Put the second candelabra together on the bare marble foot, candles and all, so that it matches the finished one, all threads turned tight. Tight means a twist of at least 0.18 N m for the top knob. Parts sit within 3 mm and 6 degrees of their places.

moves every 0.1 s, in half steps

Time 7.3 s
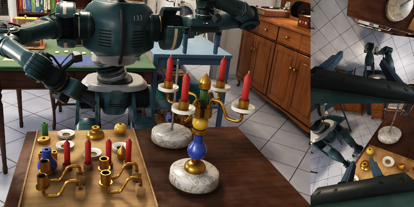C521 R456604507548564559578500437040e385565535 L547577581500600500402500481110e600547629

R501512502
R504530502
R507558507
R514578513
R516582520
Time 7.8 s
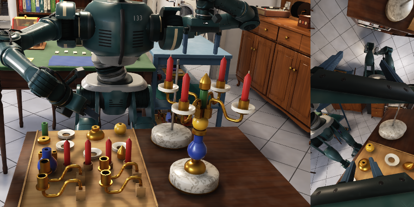C521 R458618509548564560578500437040e386570535 L547577581500600500402500481110e600547629

R518572522
R515552519e508516497
R511534512e504510499
R505512504e503504498
R501504502500500500500
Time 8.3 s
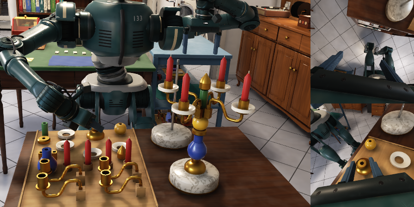C521 R461628513548564560578500437040e387575535 L547577581500600500402500481110e600547629

hold
hold
R500498500500500500460
hold
hold
hold
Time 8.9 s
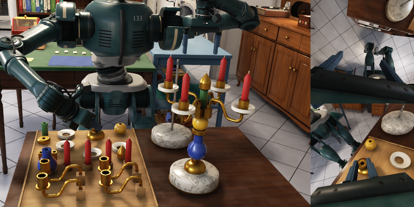C521 R461628513548564560578500437024e387575535 L547577581500600500402500481110e600547629

hold
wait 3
R500488500
R502470499
R513442498500504500500
R527422501500508500500
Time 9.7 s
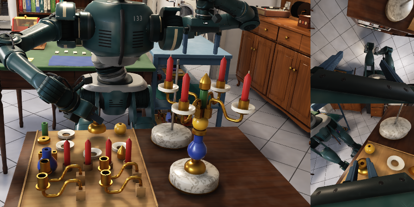C521 R463619512549564559576500436024e386573535 L547577581500600500402500481110e600547629

R546412500500514500500
R560408500500518500500
R568408499502520499500
R569408498502522499500e522454492 Le501500502
R567410498500522500500e523452494
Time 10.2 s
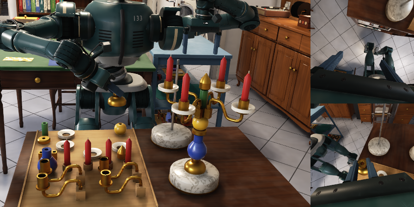C521 R479595512559564549564500423024e389562534 L547577581500600500402500481110e600547629

R568410497500522500500e528452495
R568410497500522500500e534452496
R568408497500522500500e538450498
R568408499500520500500e540450502
R567410498501520497500e541452503
